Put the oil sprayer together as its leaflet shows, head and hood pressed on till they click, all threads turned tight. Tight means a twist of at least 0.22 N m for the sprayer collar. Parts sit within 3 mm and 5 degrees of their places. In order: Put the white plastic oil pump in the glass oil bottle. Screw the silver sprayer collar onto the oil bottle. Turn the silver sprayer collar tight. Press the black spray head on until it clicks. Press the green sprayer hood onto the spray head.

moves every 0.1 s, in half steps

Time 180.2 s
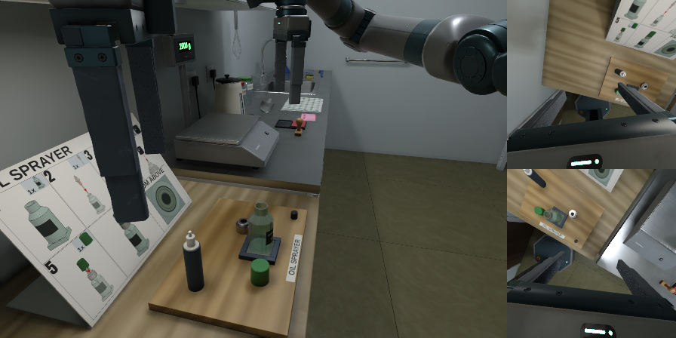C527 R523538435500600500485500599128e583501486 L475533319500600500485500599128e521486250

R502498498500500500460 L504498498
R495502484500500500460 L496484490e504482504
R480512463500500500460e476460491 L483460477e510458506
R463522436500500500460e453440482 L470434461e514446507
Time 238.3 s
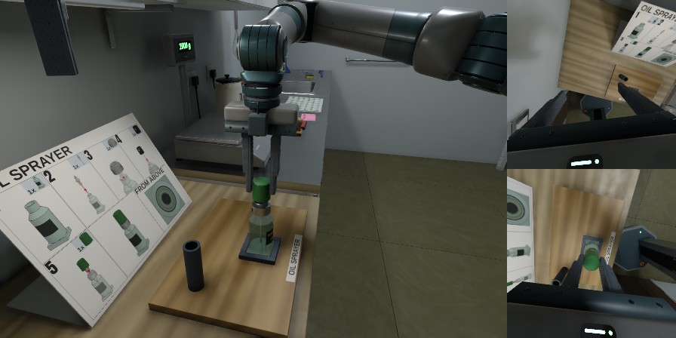C527 R506575383500600500598500478037e536494461 L462508304500600500485500599128e527467254

R504514498
R504510498
hold
hold
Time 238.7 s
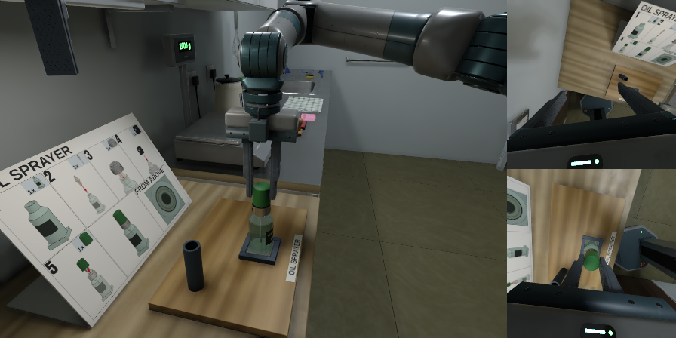C527 R506577383500600500598500478037e536496461 L462508304500600500485500599128e527467254

hold
hold
R502504498
R502508498
R502512498
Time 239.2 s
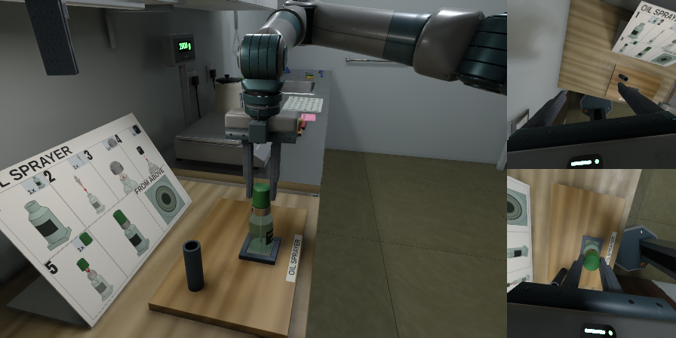C527 R506577383500600500598500478037e535496461 L462508304500600500485500599128e527467254

R502514498
R502520498
R502524498
hold
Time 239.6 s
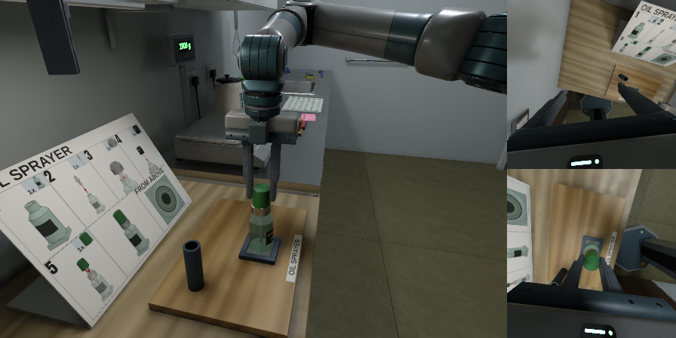C527 R506578382500600500598500478037e535496461 L463507304500600500485500599128e527467255

R504522500
hold
hold
R504512500
R504502500500500498524
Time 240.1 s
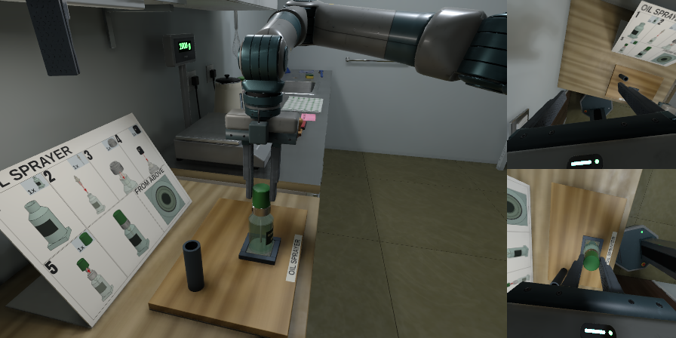C527 R506578383499600500598500478037e535496461 L462508304500600500485500599128e527467255

R504500500
hold
hold
R506490496
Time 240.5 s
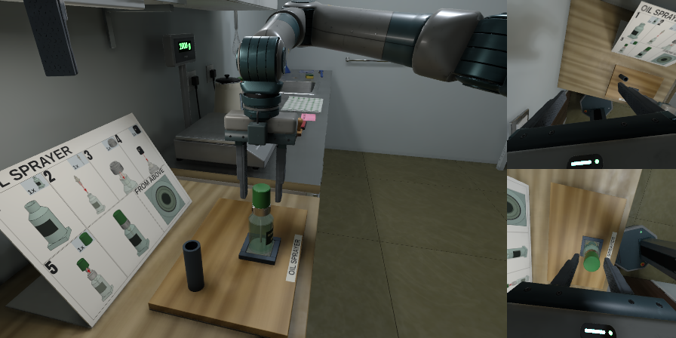C527 R506578383501600500598499478061e535497461 L462508304500600500485500599128e527467254

R504470496
R502444500e506472500
R504412506e516460507
R511394517e527454513
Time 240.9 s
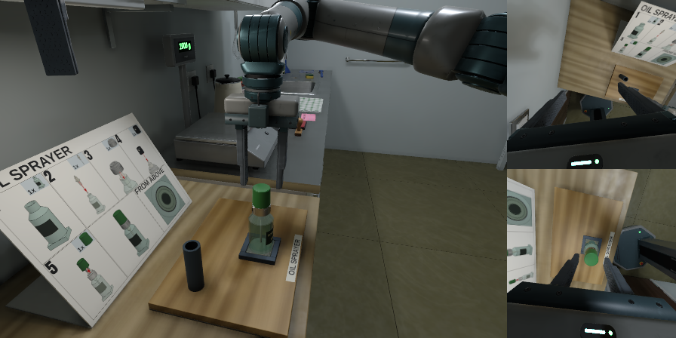C527 R506570383500600500598500478061e537493462 L462508304500600500485500599128e527467254

R526398539
R541416560
R545442566
R539462558
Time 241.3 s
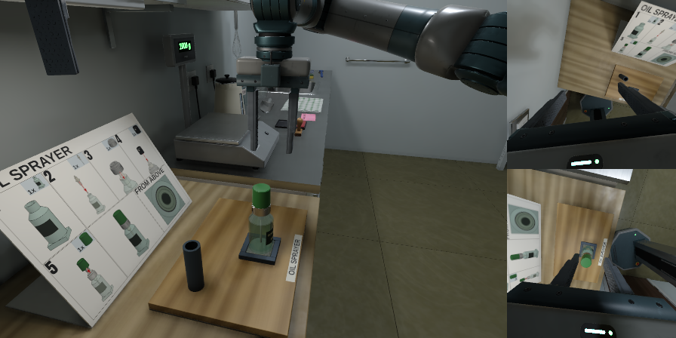C527 R512555392500600499598500478061e547489469 L462508304500600500485500599128e527467254

R524480537
hold
hold
hold
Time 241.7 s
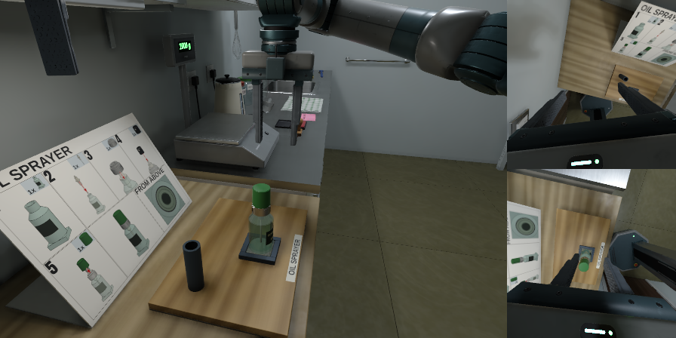C527 R514553397500600500598500478061e552490472 L462508304500600500485500599128e527467254

hold
hold
hold
R504498498
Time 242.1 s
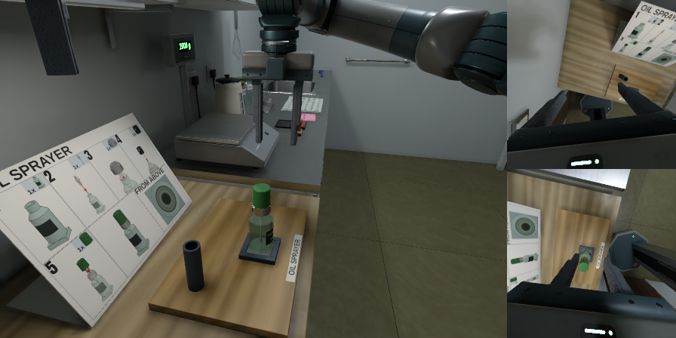C527 R514553397500600500598500478061e552490472 L462508304500600500485500599128e527467254

R504498498
R504498498
hold
hold
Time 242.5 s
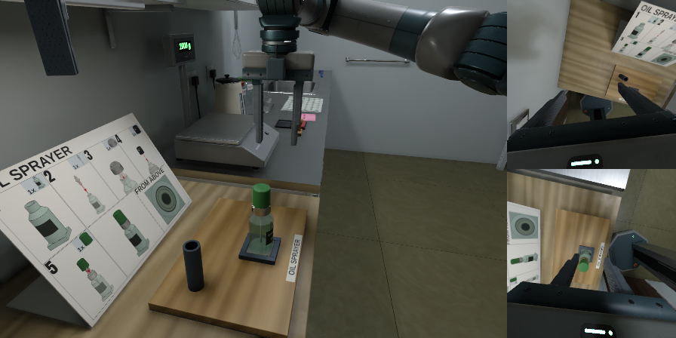C527 R514553397500600500598500478061e552490472 L462508304500600500485500599128e527467254

hold
hold
hold
hold
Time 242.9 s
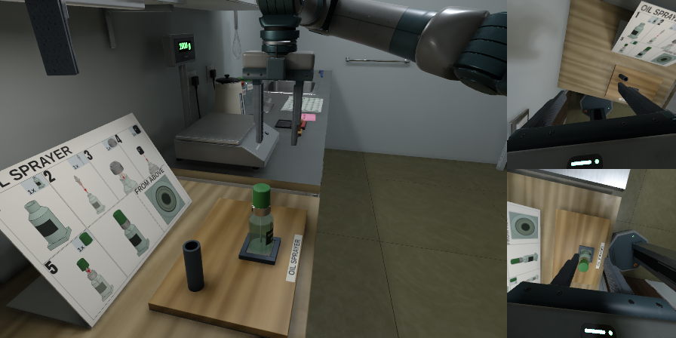C527 R514553397500600500598500478061e552490472 L462508304500600500485500599128e527467254

done
